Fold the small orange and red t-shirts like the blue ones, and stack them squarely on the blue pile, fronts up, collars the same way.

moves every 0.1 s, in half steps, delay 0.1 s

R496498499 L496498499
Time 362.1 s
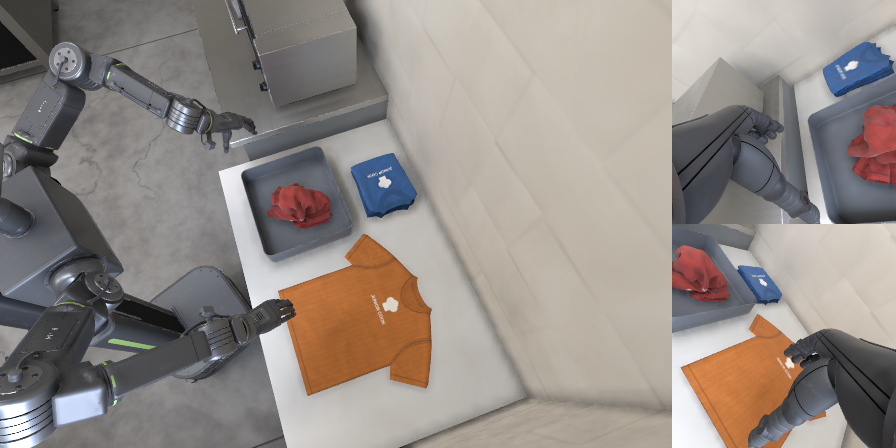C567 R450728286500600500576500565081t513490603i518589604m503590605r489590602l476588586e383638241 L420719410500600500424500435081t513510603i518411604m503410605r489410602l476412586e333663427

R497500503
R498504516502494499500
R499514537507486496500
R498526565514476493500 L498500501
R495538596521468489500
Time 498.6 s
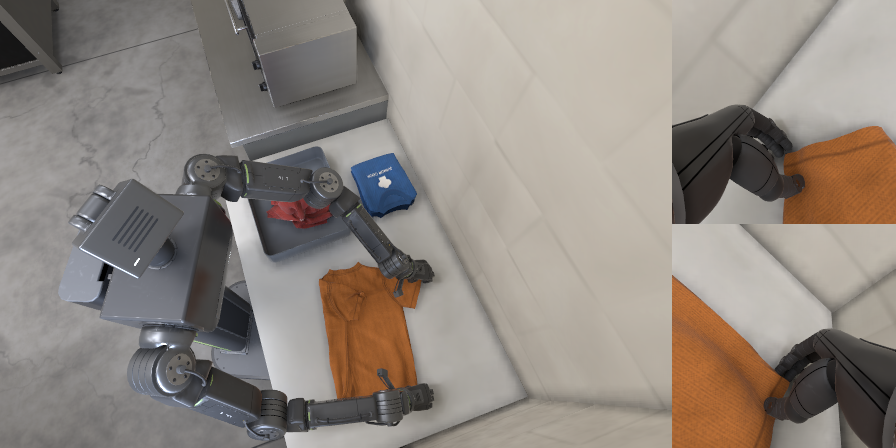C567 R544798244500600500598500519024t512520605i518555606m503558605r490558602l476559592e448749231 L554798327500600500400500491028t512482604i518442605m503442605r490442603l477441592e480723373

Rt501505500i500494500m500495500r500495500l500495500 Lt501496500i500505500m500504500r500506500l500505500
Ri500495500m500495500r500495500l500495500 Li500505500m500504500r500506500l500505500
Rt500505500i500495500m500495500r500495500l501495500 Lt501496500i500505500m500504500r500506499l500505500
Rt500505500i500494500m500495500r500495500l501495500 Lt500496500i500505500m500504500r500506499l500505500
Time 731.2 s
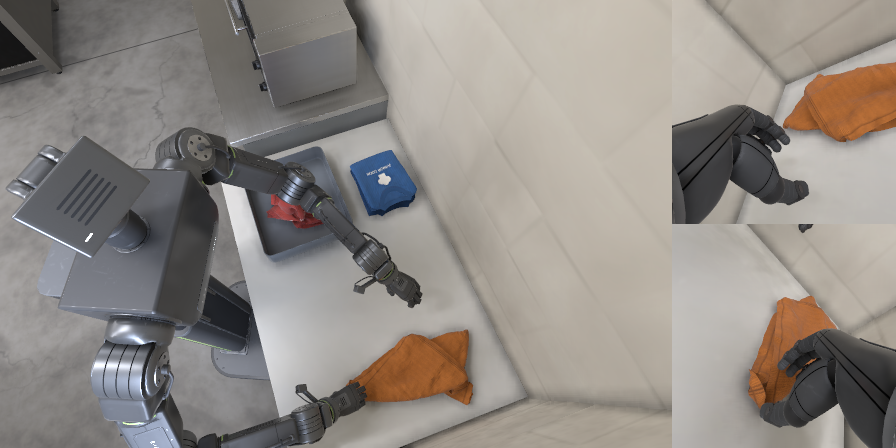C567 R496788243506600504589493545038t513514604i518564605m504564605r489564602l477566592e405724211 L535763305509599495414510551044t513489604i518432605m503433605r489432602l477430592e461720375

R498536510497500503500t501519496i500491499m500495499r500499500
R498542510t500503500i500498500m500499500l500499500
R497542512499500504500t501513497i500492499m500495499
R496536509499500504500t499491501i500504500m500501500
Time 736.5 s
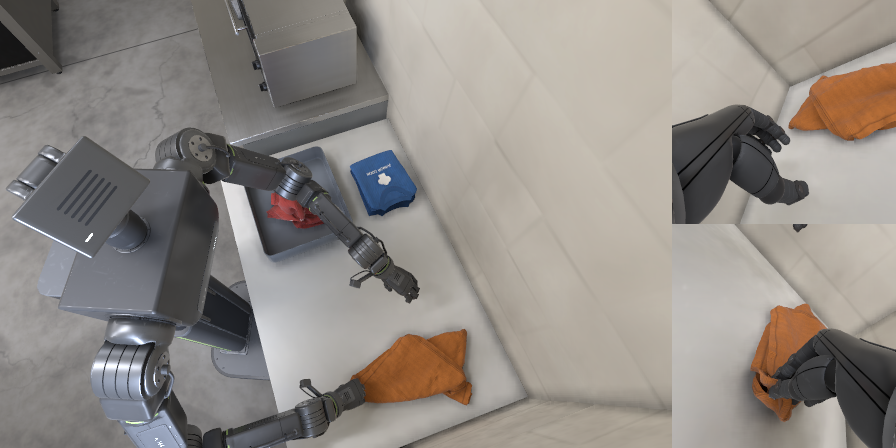C567 R501786247513599507588486545000t512533606i518543606m502541607r489538602l477540592e407726213 L533761308512599493415514551044t513489604i518432605m503433605r489432602l477430592e458721379

R546408522511498482500 L482484533494502490500
R550410524511498482500 L481482535494504490500
R553412525511498482500 L479482534492504490500
R553412527509498482500e534504511 L479482534492504490500
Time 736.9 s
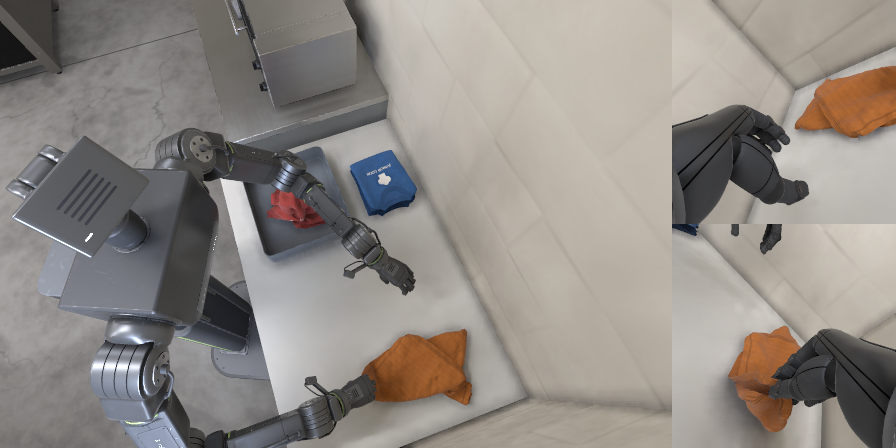C567 R508772250522597512586475545000t512533606i518543606m502541607r489538602l477540592e409725212 L531758313518598489417521551044t513489604i518432605m503433605r489432602l477430592e454721386

R554412530509498482500e538506513 L479484534492504490500
R554414532509498482500e539506516 L479484534494504490500
R554414532509498482500e544504515 L479484534494506490500
R554414532511498482500e546504515 L479484534494504490500
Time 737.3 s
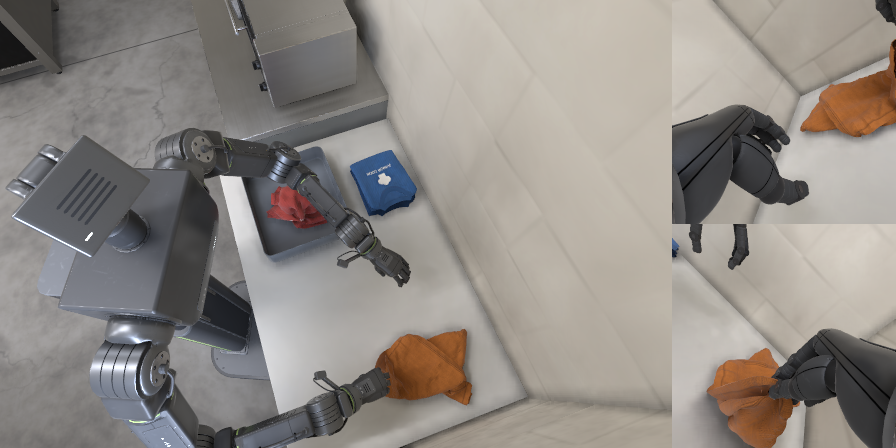C567 R517759255531594517582465544000t512533606i518543606m502541607r489538602l477540592e414726213 L528756318523596485419527552044t513489604i518432605m503433605r489432602l477430592e450721392

R552412533511498482500 L479484534494504490500
R549414535510496484500 L480486532492504490500
R547412536508496483500 L482486533492504490500
R544412538508494485500 L482486531492504490500
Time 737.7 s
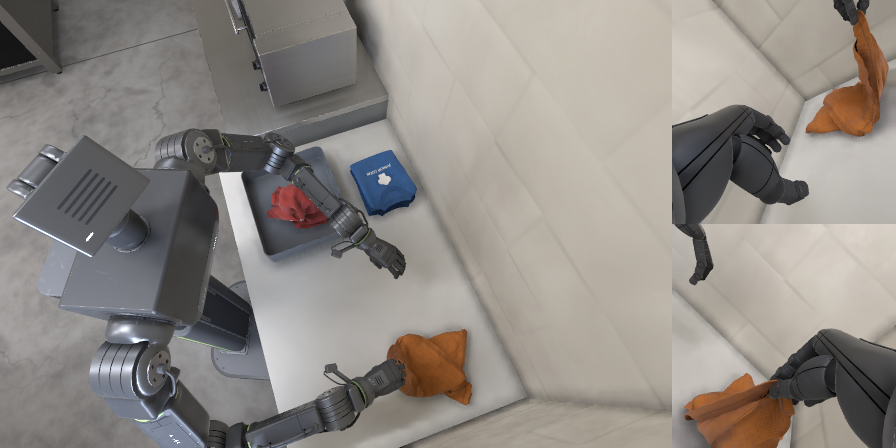C567 R526745260539589522578455543000t512533606i518543606m502541607r489538602l477540592e421726215 L525753323527594481422533553044t513489604i518432605m503433605r489432602l477430592e445719399

R544410538508494485500 L482486531492504490500
R544410538507494487500 L482486531492504490500
R544410538509494488500 L482486531492504490500
R542410537509494488500 L482488531494504490500
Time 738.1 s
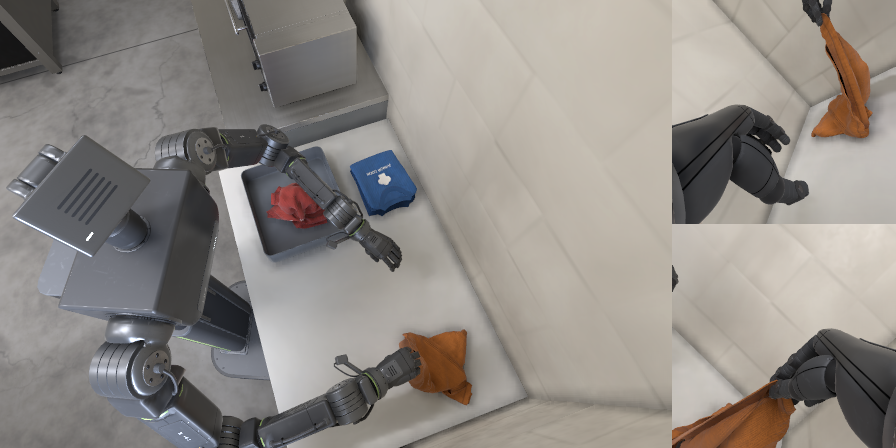C567 R534732266544585527573448544000t512533606i518543606m502541607r489538602l477540592e430725218 L523751328532592477425539553044t513489604i518432605m503433605r489432602l477430592e441717405

R542410537509494488500 L483488529494504490500
R542410537507494487500 L483488529494504490500
R543408535507494487500 L483486529492504490500
R541408535508494485500 L483488527492504492500
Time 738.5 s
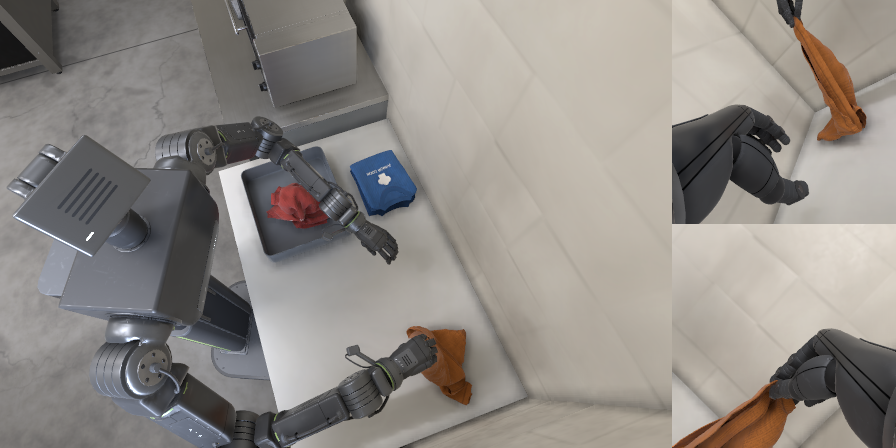C567 R542716273549581533568441544000t512533606i518543606m502541607r489538602l477540592e442722221 L520749333537589473429546553044t513489604i518432605m503433605r489432602l477430592e436714411

R539408534508494485500 L483488527492504490500
R537408534507494487500 L484488525492504490500
R535406533509494488500e558470531 L484488523492504490500
R534404531509492490500e559466529 L484490523492504492500
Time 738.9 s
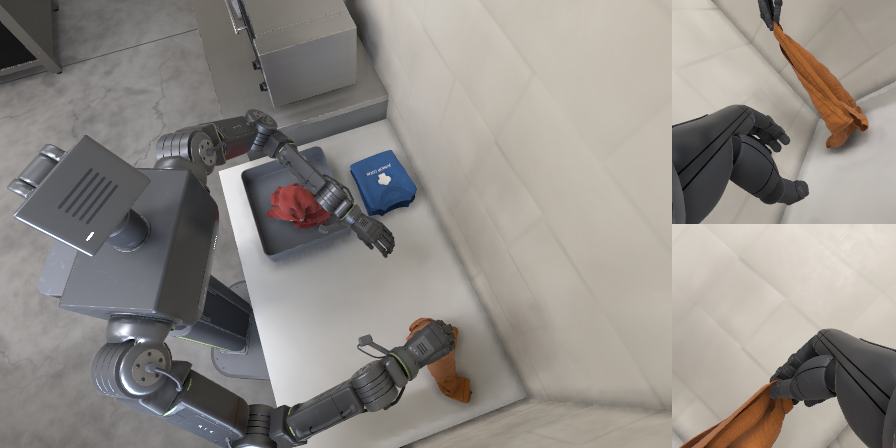C567 R548704278553577537563436543000t512533606i518543606m502541607r489538602l477540592e449719224 L519747336540586469432551553044t513489604i518432605m503433605r489432602l477430592e433713414

R531404532509490490500 L487488521494504492500
R527404531507488489500 L487488521494504492500
R525402533507488489500 L487488521494504490500
R522402534507488489500 L487490519492502490500
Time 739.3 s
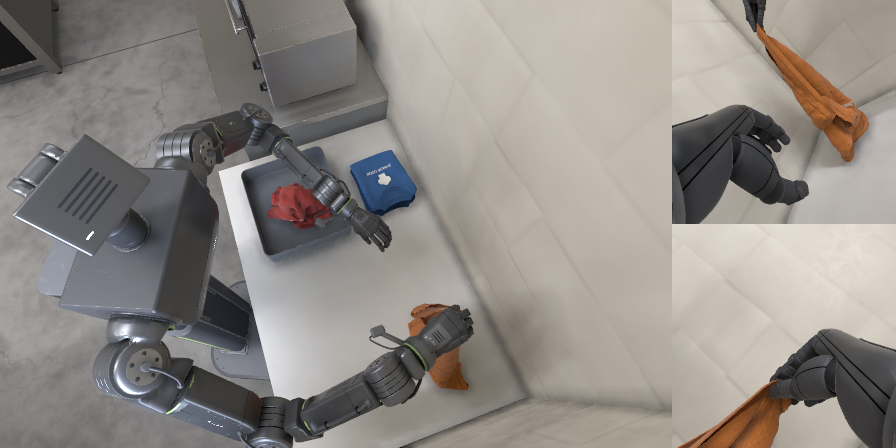C567 R554687284555572543556430544000t512533606i518543606m502541607r489538602l477540592e460711229 L517746340543583464436556552044t513489604i518432605m503433605r489432602l477430592e429709418

R518400535508488492500 L487490519492502490500
R516400537508488492500 L487490518492502492500
R514402536508488492500 L487490518494502492500
R511416531506490491500 L490492514494502492500
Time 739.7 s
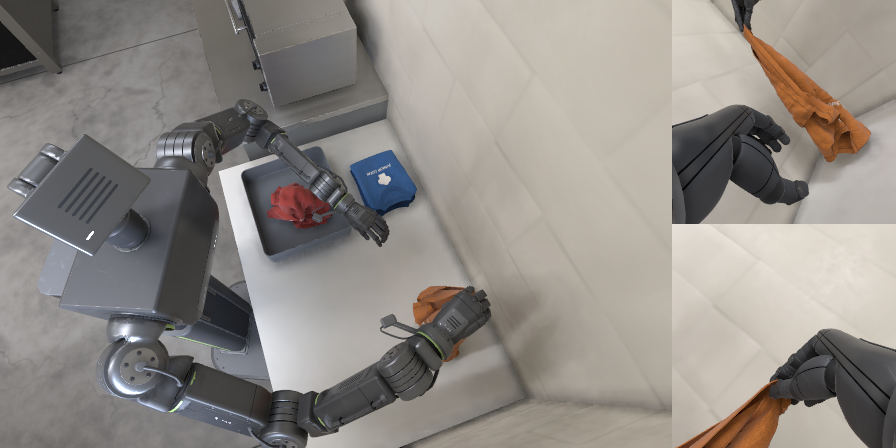C567 R557672290555567550550426545000t512533606i518543606m502541607r489538602l477540592e468703232 L515744343547579460439562550044t513489604i518432605m503433605r489432602l477430592e426708420

R508432525506492493500 L491494510
R502456515 L494496507497502495500
hold
hold
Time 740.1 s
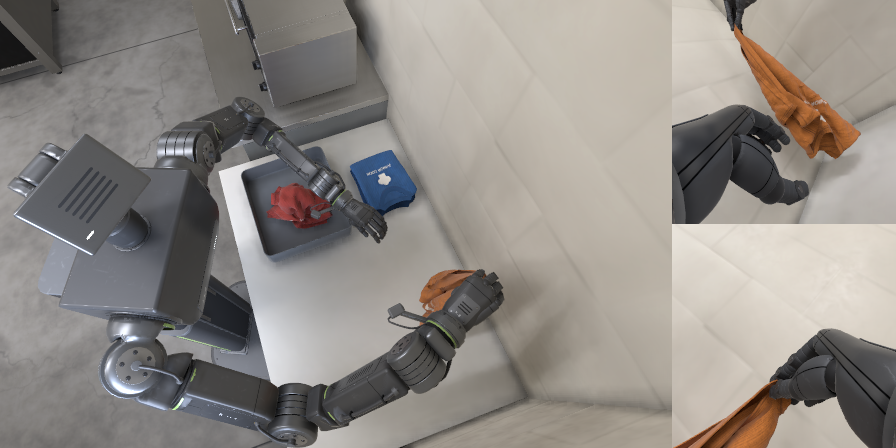C567 R559663293555565553547424545000t512534606i518543606m502541607r489538602l477540592e472698235 L515743345549577458442564550044t513489604i518432605m503433605r489432602l477430592e424707421

R497496497500500498500
hold
hold
hold
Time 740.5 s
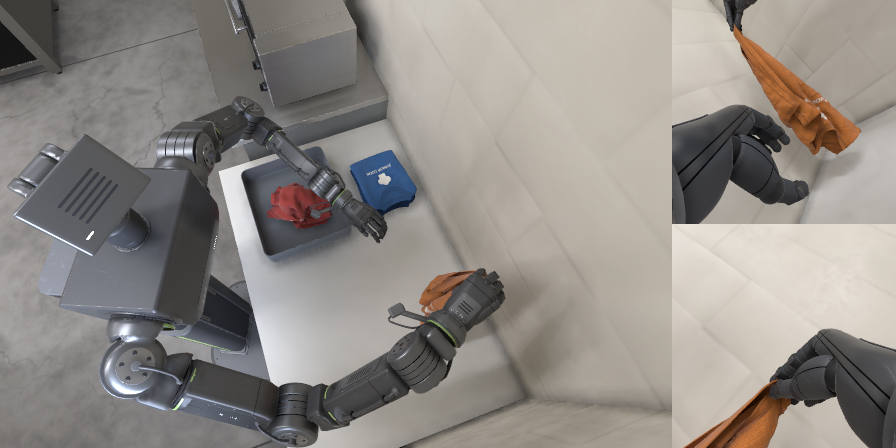C567 R559663293555564553546423545000t512534606i518543606m502541607r489538602l477540592e472698235 L514743345549576458442564550044t513489604i518432605m503433605r489432602l477430592e424707421

hold
R497498497 L497498497
R495498497 L497498495
hold
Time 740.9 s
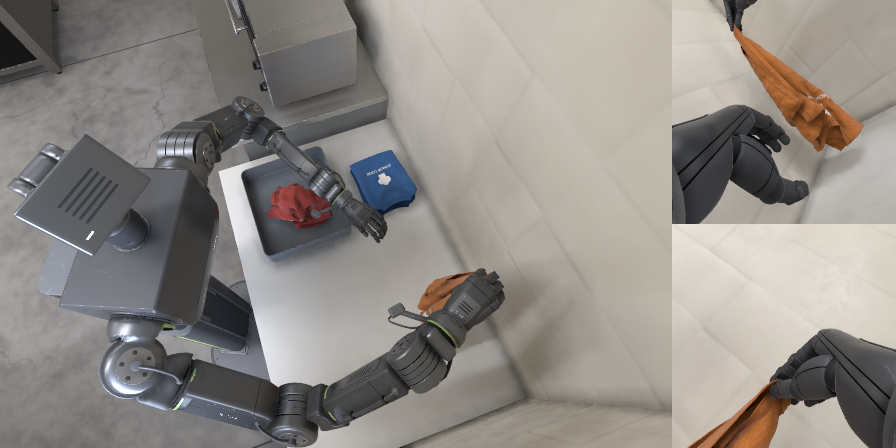C567 R559663293555564553546423545000t512534606i518543606m502541607r489538602l477540592e472699235 L514743345549577458442564550044t513489604i518432605m503433605r489432602l477430592e424707421

R495498497
hold
hold
hold
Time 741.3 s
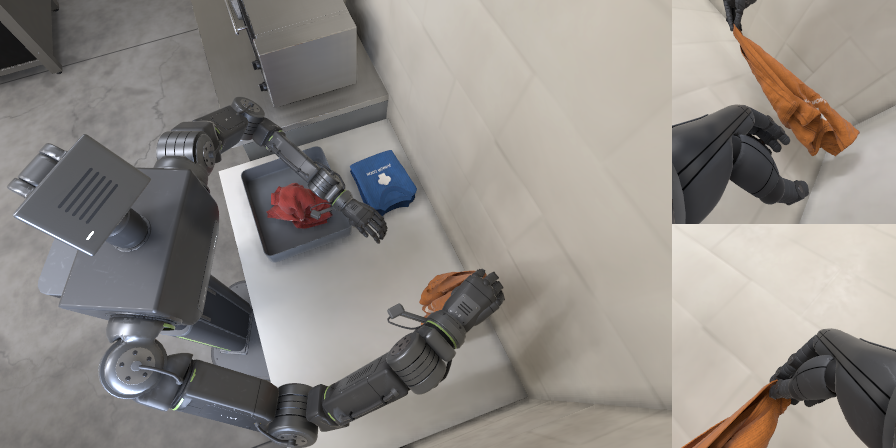C567 R558663293555564553546423545000t512534606i518543606m502541607r489538602l477540592e472699235 L514743344549577458442564550044t513489604i518432605m503433605r489432602l477430592e424707421

hold
hold
hold
hold
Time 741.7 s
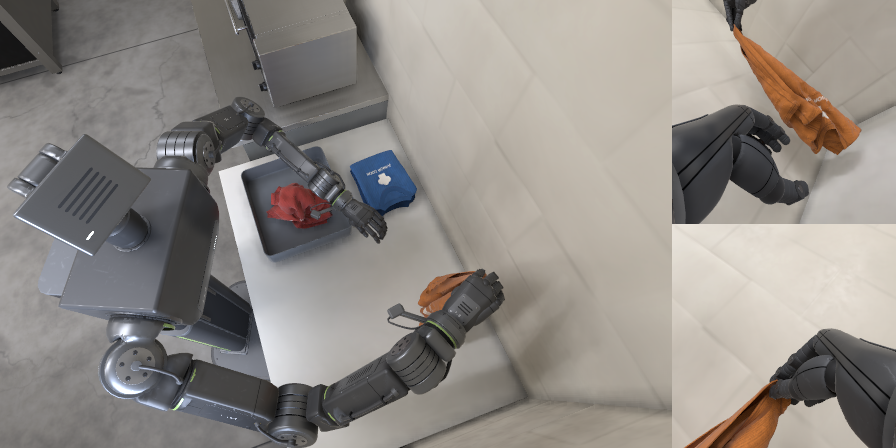C567 R558663293555564553546423545000t512534606i518543606m502541607r489538602l477540592e472699235 L514743344549577458442564550044t513489604i518432605m503433605r489432602l477430592e424707421

hold
hold
hold
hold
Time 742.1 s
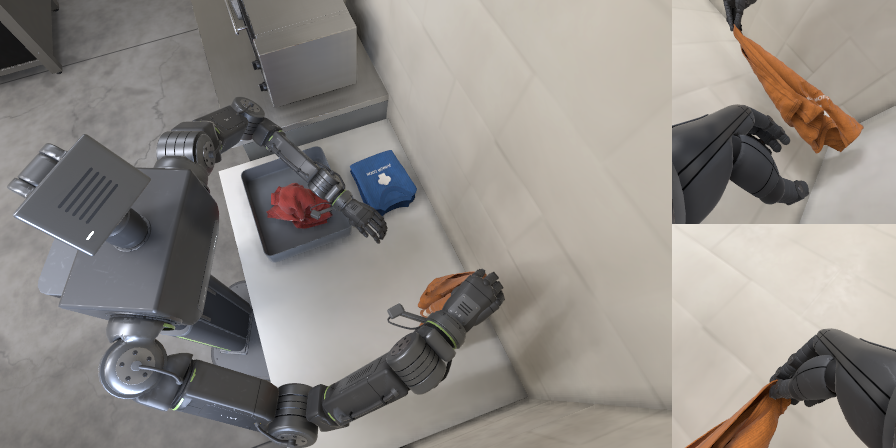C567 R558663293555564553546423545000t512534606i518543606m502541607r489538602l477540592e472699235 L514743344549577458442564550044t513489604i518432605m503433605r489432602l477430592e424707421

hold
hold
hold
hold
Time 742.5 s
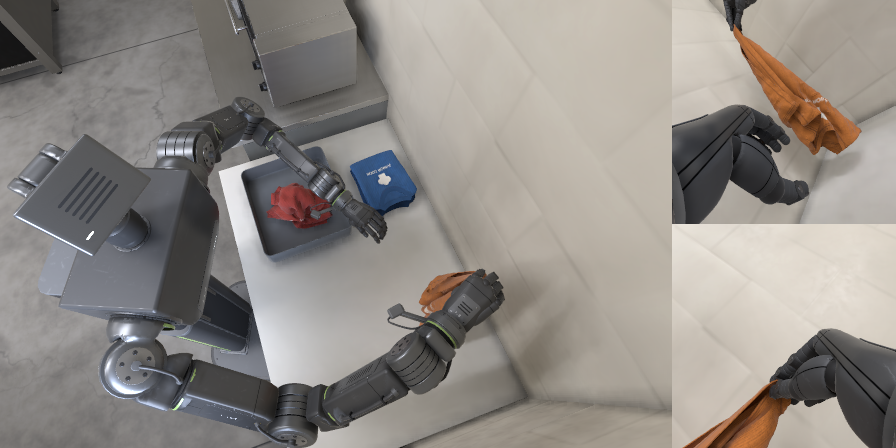C567 R558663293555564553546423545000t512534606i518543606m502541607r489538602l477540592e472699235 L514743344549577458442564550044t513489604i518432605m503433605r489432602l477430592e424707421

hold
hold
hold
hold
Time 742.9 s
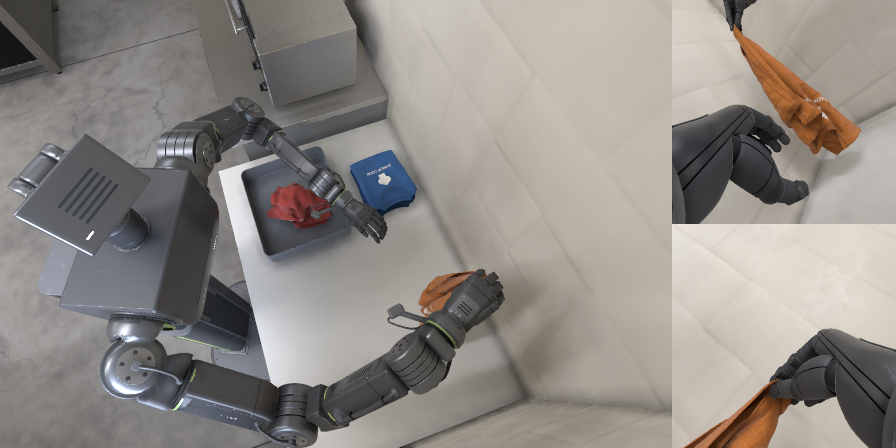C567 R558663293555564553546423545000t512534606i518543606m502541607r489538602l477540592e472699235 L514743344549577458442564550044t513489604i518432605m503433605r489432602l477430592e424707421

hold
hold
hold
L503498495495498505500t500501500i500498500m500498500r500498500l500498500
L510496492489496510500t500502500
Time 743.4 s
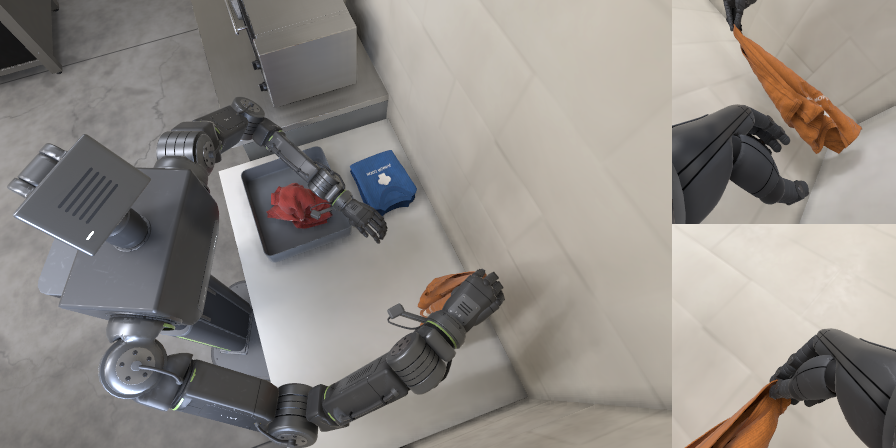C567 R558663293555564553546423545000t512534606i518543606m502541607r489538602l477540592e472699235 L515743344549577458442564550045t512489604i518432605m503432605r489432602l477430592e424707421

L520496486482494516500
L527496482474492520500
L530496479471492524500
L532494477469492527500
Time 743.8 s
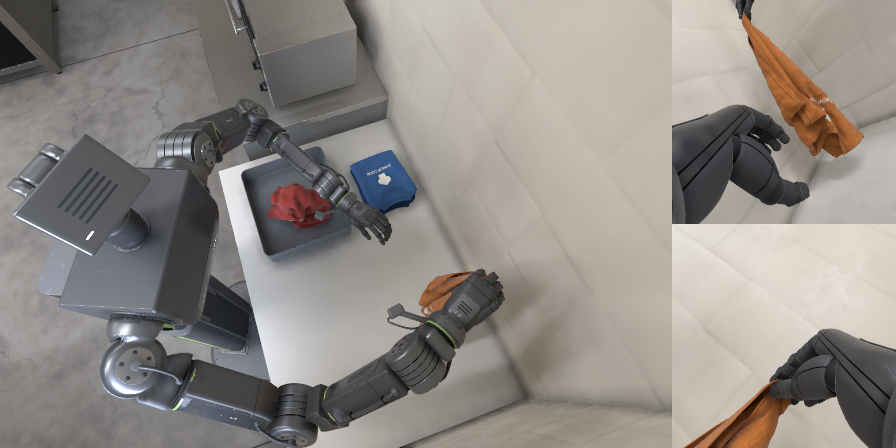C567 R558663293555564553546423545000t512534606i518543606m502541607r489538602l477540592e472699235 L518743342544576452435564541048t512491604i518431605m503431605r489430602l477428592e427708419

L532494477469492527500
L534496478467490527500
L534496478467490527500
L534496479467490527500
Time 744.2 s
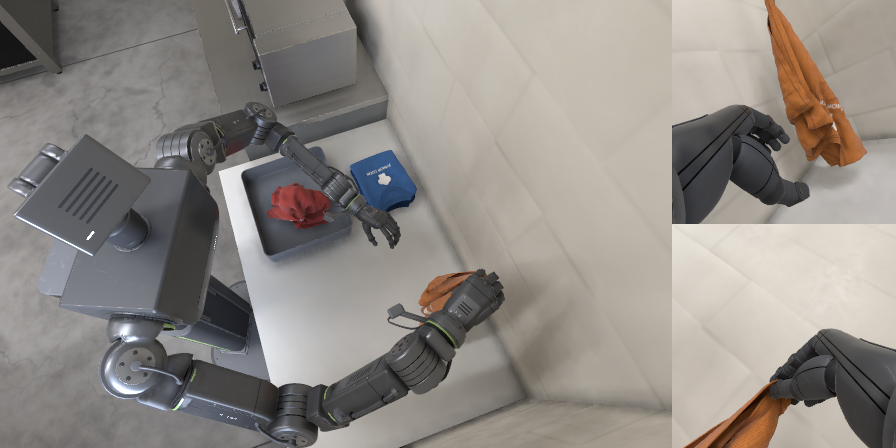C567 R558663293555564553546423545000t512534606i518543606m502541607r489538602l477540592e472699235 L523742339535572441424559527048t512491604i518430605m503431605r489430602l477428592e433709417

L532496477469490527500
L532496479469490527500
L532496477469490527500
L532496477469490527500
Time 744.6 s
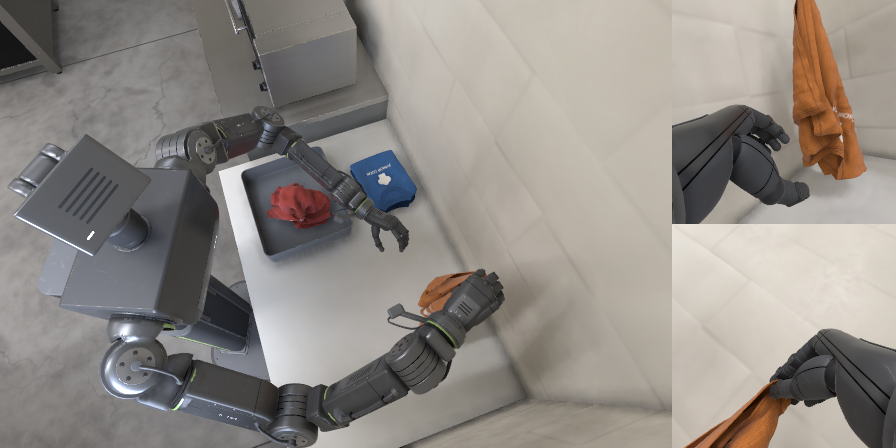C567 R558663293555564553546423545000t512534606i518543606m502541607r489538602l477540592e472699235 L528742335528566430415551513048t512491604i518430605m503431605r489430602l477428592e438710414

L534496478469490527500
L532496477469490527500
L534496478469490527500
L532496477467490525500
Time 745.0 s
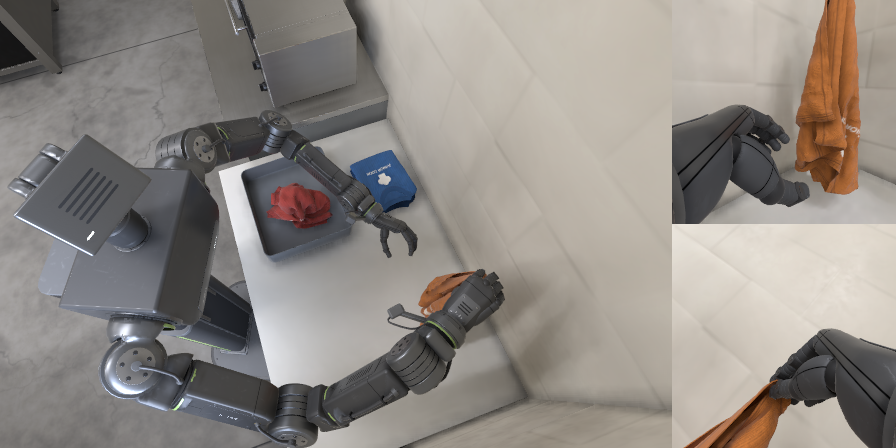C567 R558663293555564553546423545000t512534606i518543606m502541607r489538602l477540592e472699235 L534741331523557421408539501048t512491604i518430605m503431605r489430602l477428592e444710411

L532496477467490525500
L532496477469490525500
L532498477469490527500
L532498477469490527500
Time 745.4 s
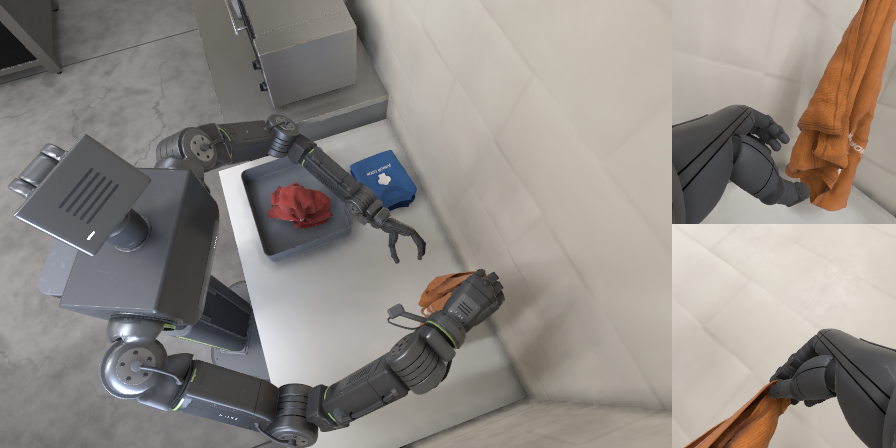C567 R558663293555564553546423545000t512534606i518543606m502541607r489538602l477540592e472699234 L539741328520545413404525491048t512491604i518430605m503431605r489430602l477428592e449710407

L532498477469490527500
L530498479469490527500
L526498480474492522500
L520496484479494518500
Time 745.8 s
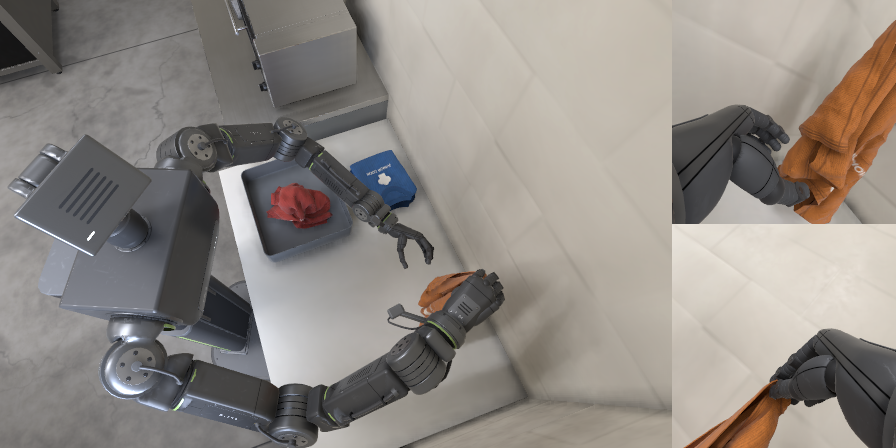C567 R558663293555564553546423545000t512534606i518543606m502541607r489538602l477540592e472699234 L544740324519532407402508483048t512491604i518430605m503431605r489430602l477428592e455709403

L513496491487496511500
hold
hold
hold
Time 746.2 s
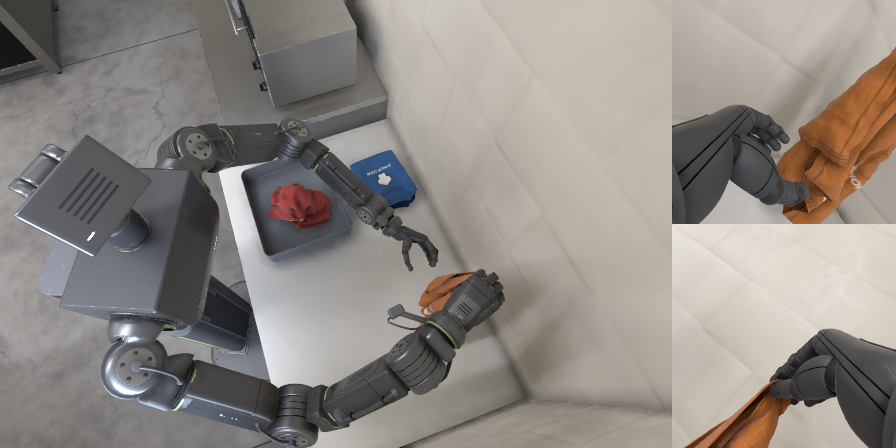C567 R559663293555564553546423545000t512534606i518543606m502541607r489538602l477540592e472699234 L547740323519526405402500480048t512491604i518430605m503431605r489430602l477428592e458708401

hold
hold
hold
L495498497
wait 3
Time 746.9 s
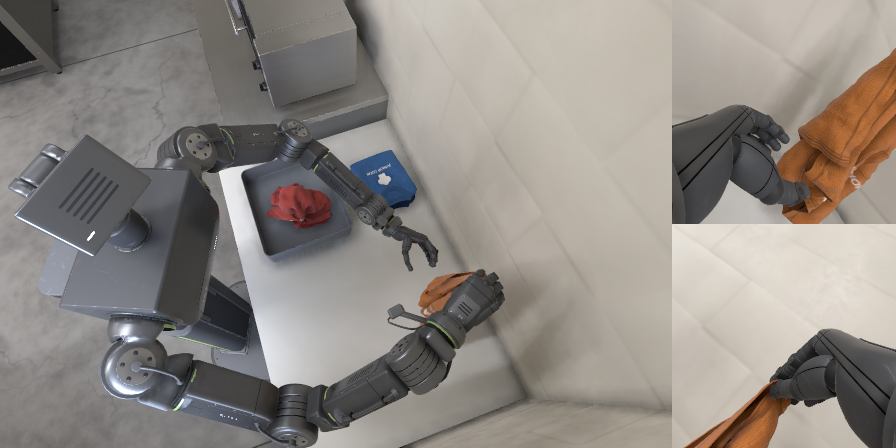C567 R558663293555564553546423545000t512534606i518543606m502541607r489538602l477540592e472699234 L547740322519526405402500480048t512491604i518430605m503431605r489430602l477428592e458708401

hold
R496498499500498500500
R499498498500494500500 L497498497500502500500
R499498498500490500500 L496498493500504500500
R499498498500486500500 L496498493500506500500
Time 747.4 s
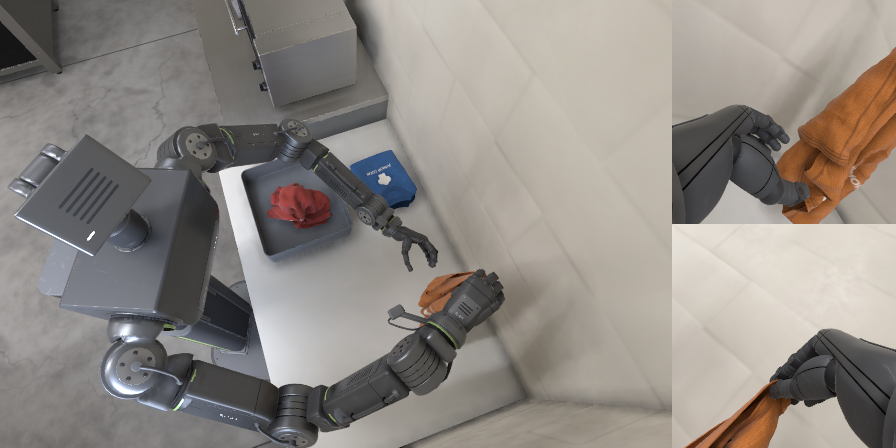C567 R558663293554564554546423545000t512534606i518543606m502541607r489538602l477540592e472699234 L547740322518526405402500481048t512491604i518430605m503431605r489430602l477428592e458708401

R499500498500484500500 L496498491
R499500498500482500500 L496498493500506500500
R499500498500482500500 L494498490502506500500
R496496499500482500500 L496496493502506500500
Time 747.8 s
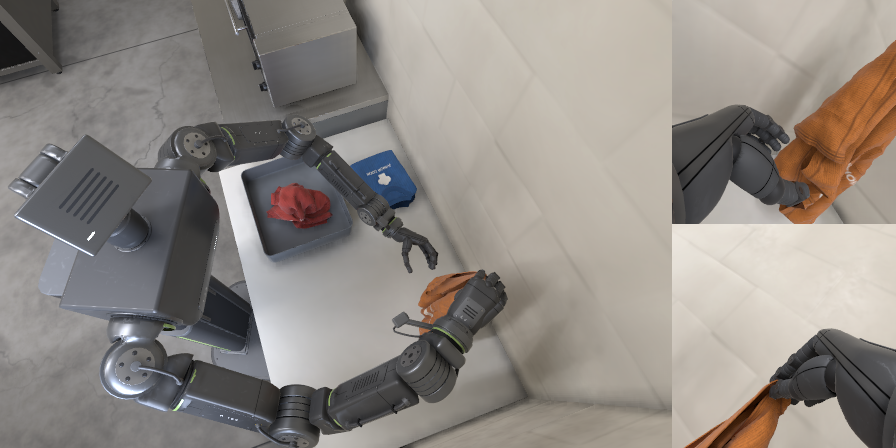C567 R559663293549564559542424549000t512534606i518543606m502541607r489538602l477540592e473697234 L546740321516526405401500484048t512491604i518430605m503431605r489430602l477428592e461704402

R496496499500482500500 L496498493502506500500
R497498497500482500500 L496498493500506500500
R499498498500482500500 L496498491500508498500
R499498498500482500500 L496498491
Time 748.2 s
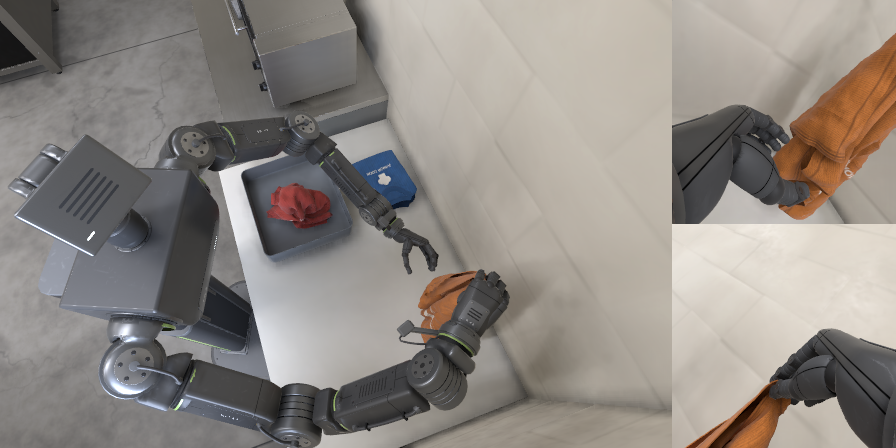C567 R559663293543564563537424553000t512534606i518543606m502541607r489538602l477540592e474695235 L546740320512526404401500487048t512491604i518430605m503431605r489430602l477428592e464701402

R499498498500484500500 L496498491502506500500
R498498500500484500500 L496500491502506500500
R498498500500484500500 L494498490502508500500
R498496500500482500500 L494498490
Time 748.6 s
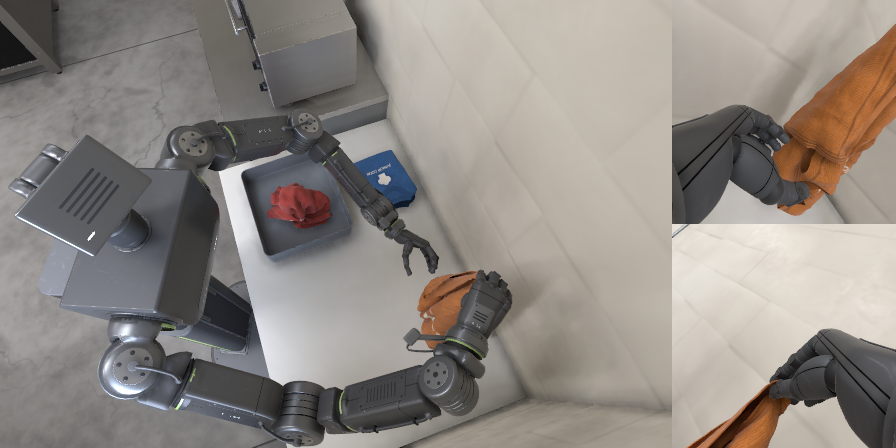C567 R559663293537565567532424556000t512534606i518543606m502541607r489538602l477540592e475692236 L546740319509527404400500491048t512491604i518430605m503431605r489430602l477428592e467698401

R499498498500482500500 L494498490500508500500
R497498497500482500500e513472505 L496500491500506500500
R496498499500482498500 L496498491500506500500
R496498499500484500500e513468499 L496498493502506500500
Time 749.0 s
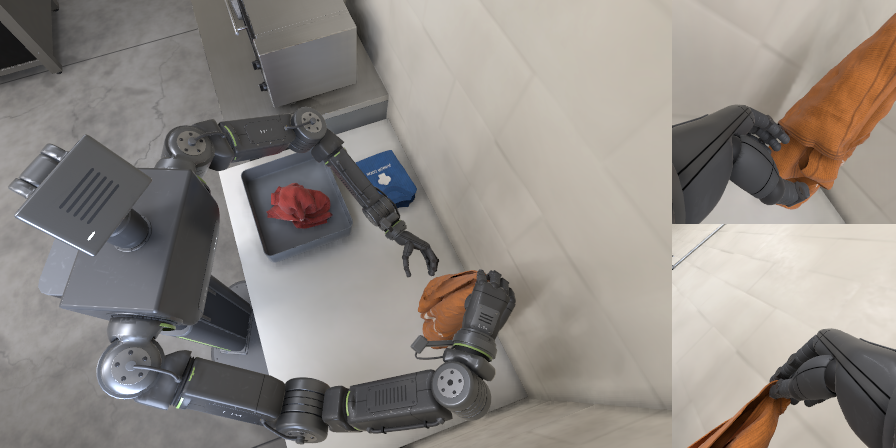C567 R559663293531564570526424559000t512534606i518543606m502541607r489538602l477540592e477689237 L546740317505527404400500494048t512491604i518430605m503431605r489430602l477428592e469695400

R496496499500486500500 L496498493502506500500
R497498497500488500500e509470498
hold
L497498497
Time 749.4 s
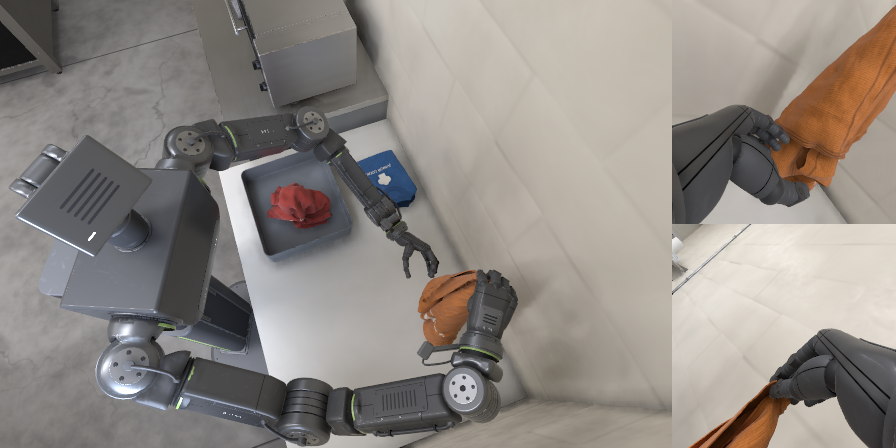C567 R559663293525564572522424561000t512534606i518543606m502541606r489538602l477540592e479685237 L545741316503528404400499497048t512491604i518430605m503431605r489430602l477428592e471694399

R496498499
hold
hold
hold
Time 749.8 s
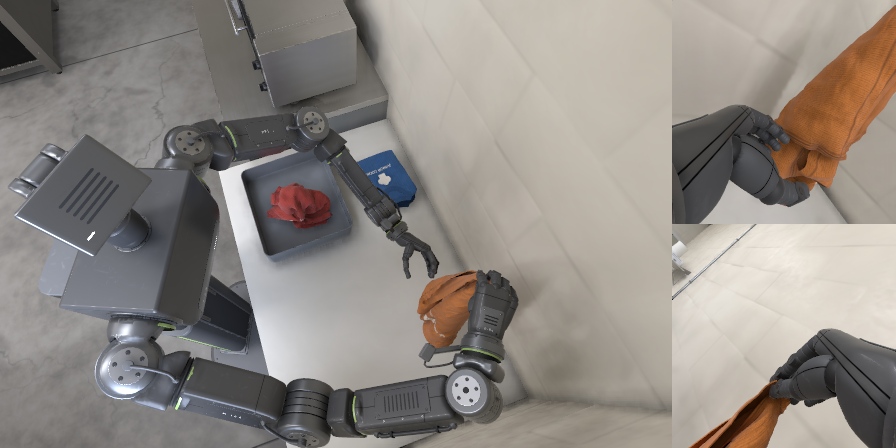C567 R559663293525564573521423561000t512534606i518543606m502541606r489538602l477540592e479684237 L545741316502528404400500497048t512491604i518430605m503431605r489430602l477428592e471693399

hold
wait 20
L497502495498500500500t500496500i500503500m500503500r500503500l500504500
L500508490496500499500t500494500i500505500m500505500r500505500l500506500
L502518482492500498500i500505500r500505500
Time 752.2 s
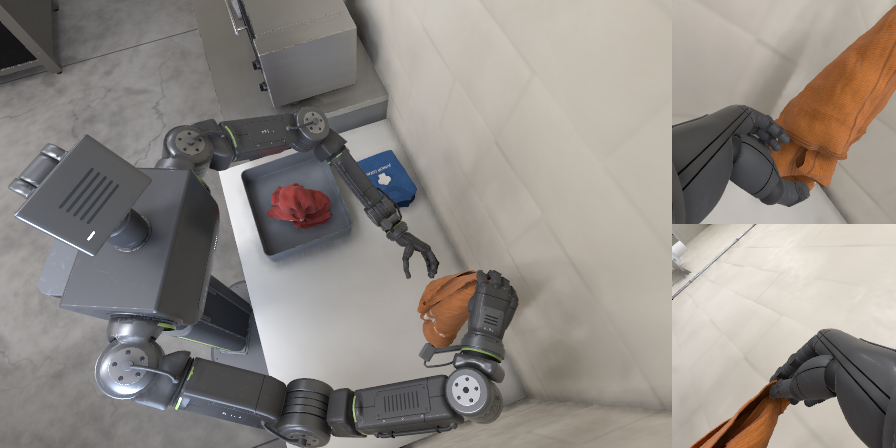C567 R559663293525564572521423561000t512534606i518543606m502541606r489538602l477540592e479684237 L545741316502527404400500497047t512490604i518431605m503431605r489431602l477429592e471693399

L504522476490500500500t500495500m500501500r500504500l500503500
L502522467490500500500t501482496i500509498m501505499
L501516463492500500500t500497500i500503500m500501500
L496510458t500504500i500499500m500501500
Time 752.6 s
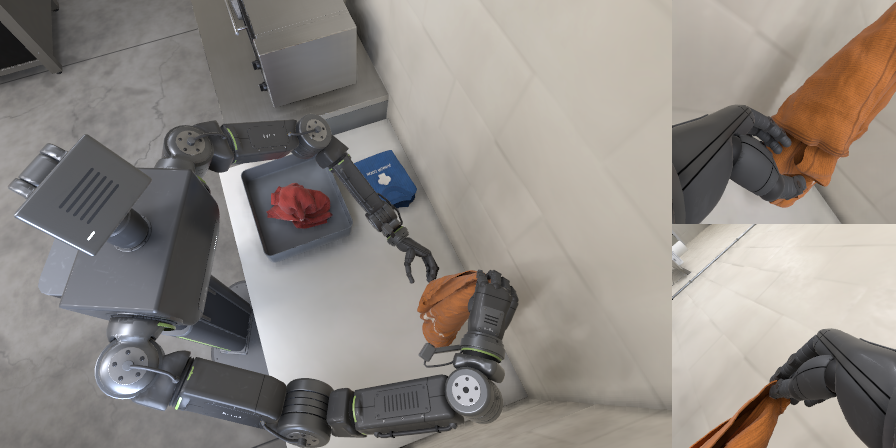C567 R559663293525564572521424561000t512534606i518543606m502541606r489538602l477540592e479684237 L546744313502523403400500498032t513481604i518438605m503436605r489436602l477435592e472696394

L494502457
L490500456
L486500457
L481498458
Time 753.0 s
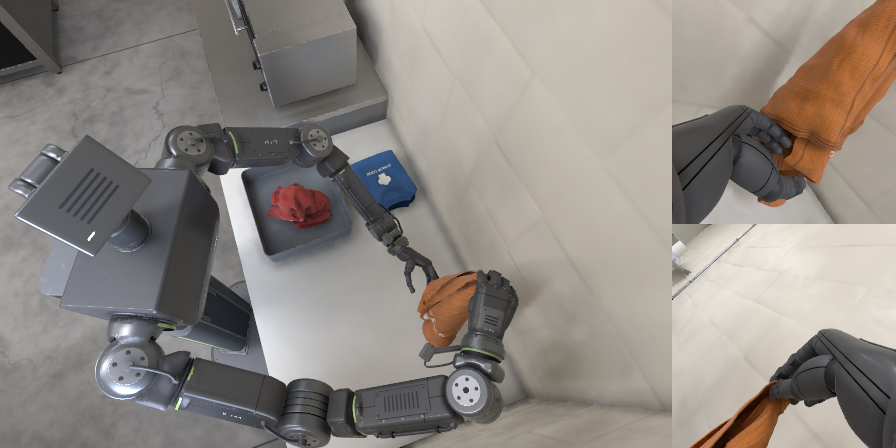C567 R559663293525564572521423561000t512534606i518543606m502541606r489538602l477540592e479684237 L546745306502521402400500498035t513484604i518437605m503437605r489436602l477435592e473700389

L481498460
L481498467
L484498471
L488498483
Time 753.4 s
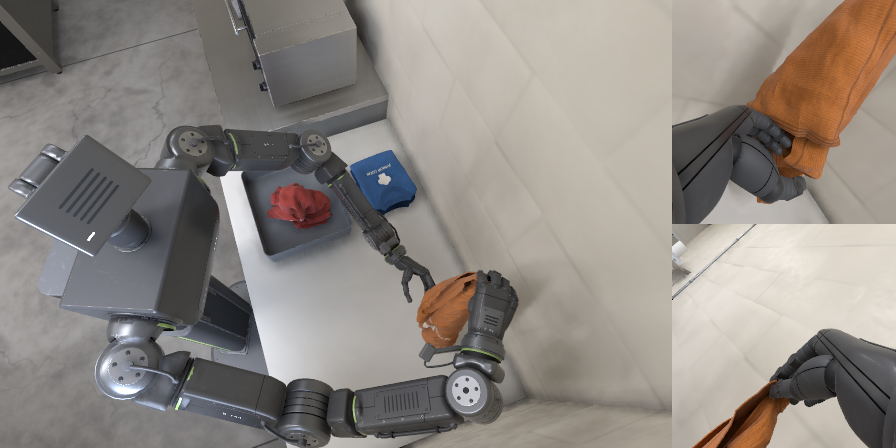C567 R559663293525564572521423561000t512534606i518543606m502541606r489538602l477540592e479684237 L544745300502521402400500497035t513485604i518437605m503437605r489436602l477435592e471703387

hold
hold
hold
hold
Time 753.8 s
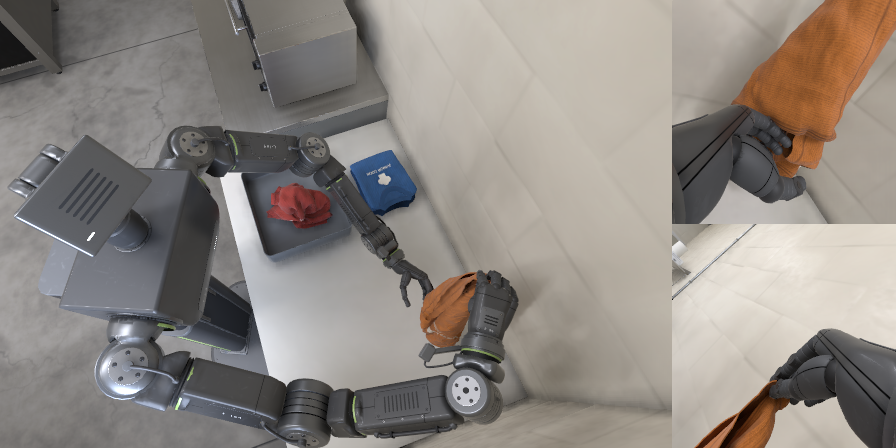C567 R559663293525564572521423561000t512534606i518543606m502541606r489538602l477540592e479684237 L543745298502521402400500497035t513485604i518437605m503437605r489436602l477435592e471704387

hold
hold
hold
hold
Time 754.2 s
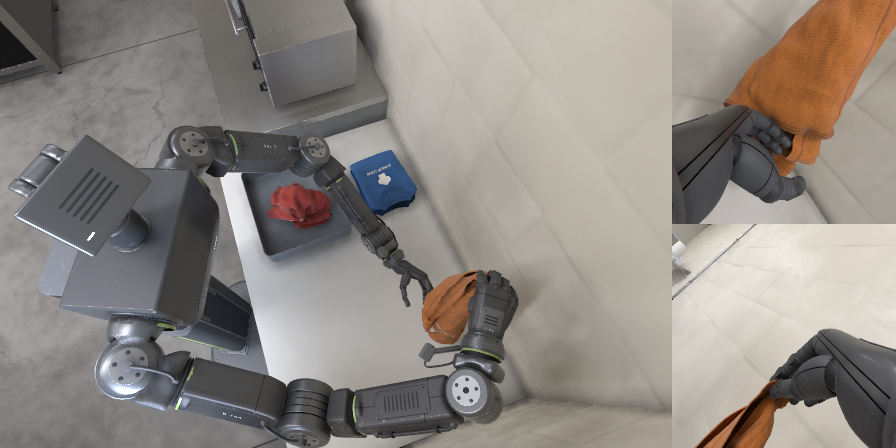C567 R559663293525564572521423561000t512534606i518543606m502541606r489538602l477540592e479684237 L543745298502521402400500497035t513485604i518437605m503437605r489436602l477435592e471704387

hold
hold
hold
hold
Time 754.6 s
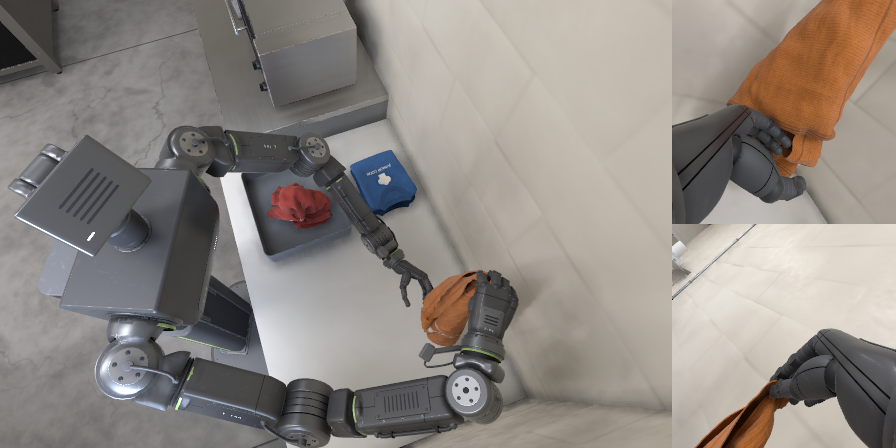C567 R559663293525564572521423561000t512534606i518543606m502541607r489538602l477540592e479684237 L543745298502521402400500497035t513485604i518437605m503437605r489436602l477435592e471704387

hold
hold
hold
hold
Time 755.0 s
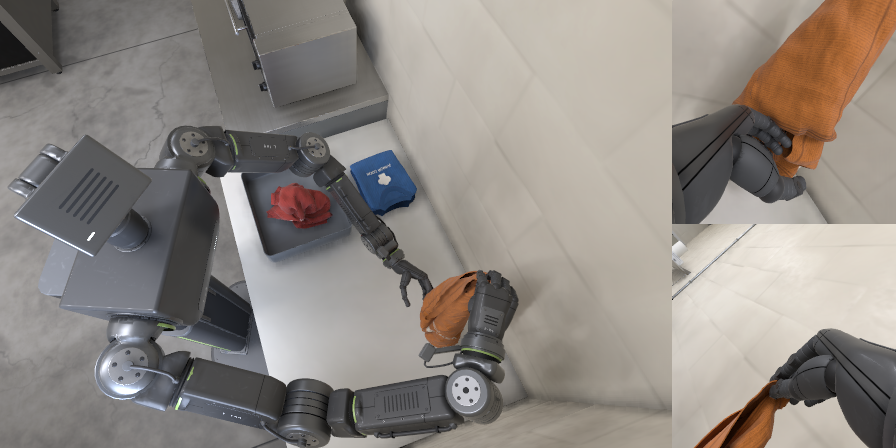C567 R559663293525564572521423561000t512534606i518543606m502541606r489538602l477540592e479684237 L543745298502521402400500497035t513485604i518437605m503437605r489436602l477435592e471704387

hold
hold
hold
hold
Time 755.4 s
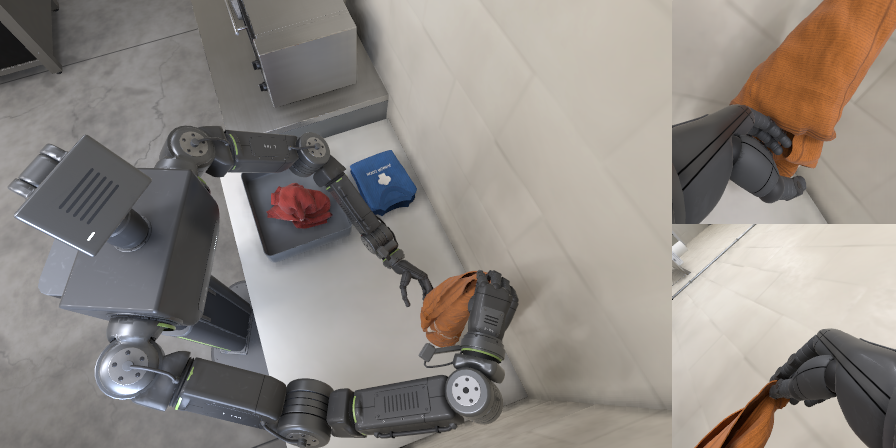C567 R559663293525564572521423561000t512534606i518543606m502541606r489538602l477540592e479684237 L543745298502521402400500497035t513485604i518437605m503437605r489436602l477435592e471704387

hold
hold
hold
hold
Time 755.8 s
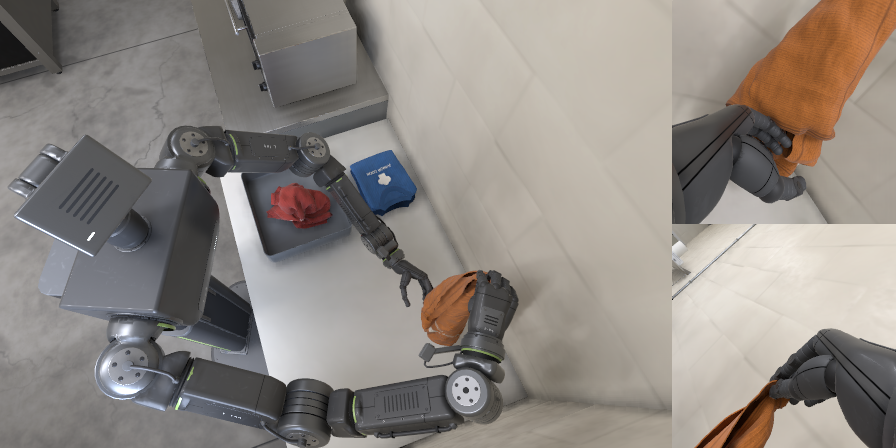C567 R559663293525564572521423561000t512534606i518543606m502541606r489538602l477540592e479684237 L543745298502521402400500497035t513485604i518437605m503437605r489436602l477435592e471704387

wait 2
Le493514496
Le483528494
Le475536492
Le476534490
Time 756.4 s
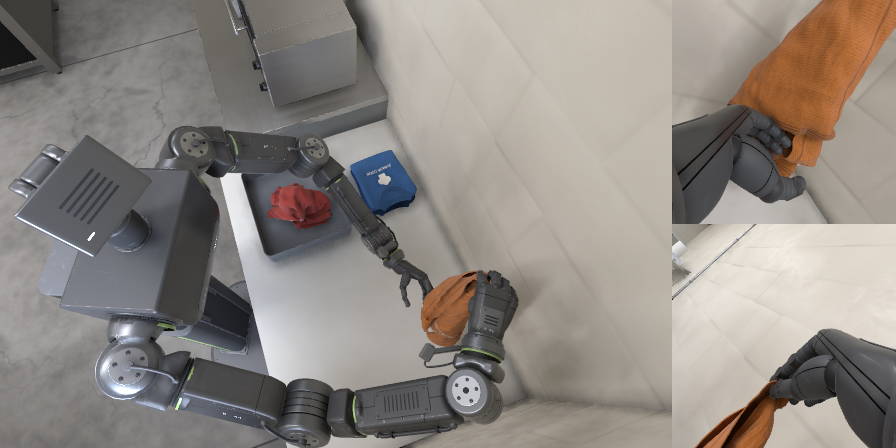C567 R559663293525564572521423561000t512534606i518543606m502541606r489538602l477540592e479684237 L543745298502521402400500498035t513485604i518437605m503437605r489436602l477435592e470706387

Le478530488
Le480528489
Le482526487
hold
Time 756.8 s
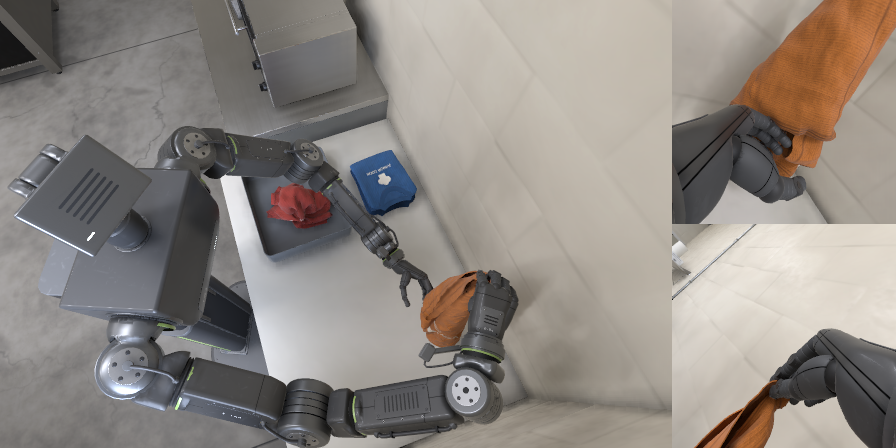C567 R559663293525564572521423561000t512534606i518543606m502541606r489538602l477540592e479684237 L543745298502521402400500498035t513485604i518437605m503437605r489436602l477435592e465712386

Le485522486
L498498501498500500500
Lt500503500i500497500m500497500r500497500l500497500e480526483
L496496509500494500500t500509500i500491500m500491500r500491500l500491500
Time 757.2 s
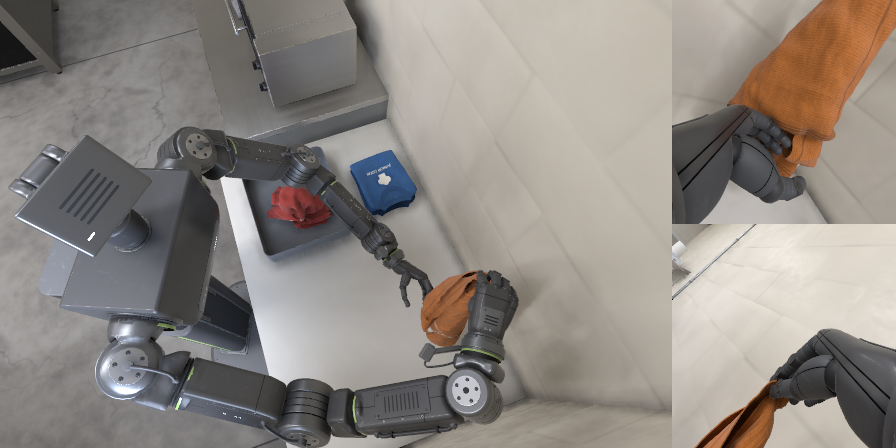C567 R559663293525564572521423561000t512534606i518543606m502541607r489538602l477540592e479684237 L543745298502521402400500498035t513485604i518437605m503437605r489436602l477435592e463714385

L491494518500486500500t500514500i500486500m500486500r500486500l501489499
L486492532502476500500t500517500i500484500m500483500r500484500l500488497
L480488540502468499500
L477488544502464499500m500494500
